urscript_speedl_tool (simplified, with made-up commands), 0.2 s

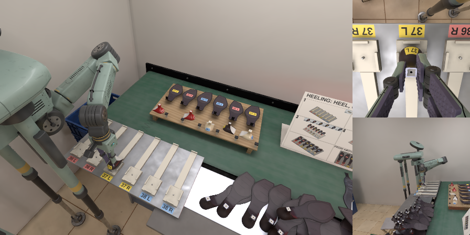R -249 670 427, 0 100 0, -90 0 43, 15. Base. Camera 783, 2 70 71, 100 -3 0

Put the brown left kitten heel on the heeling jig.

speedl(in_tool([-0.001, 0.003, 0.028, 0.00, 0.00, 0.00]), a=5)
rq_move(239)
set_base([0.000, 0.000, 0.00])
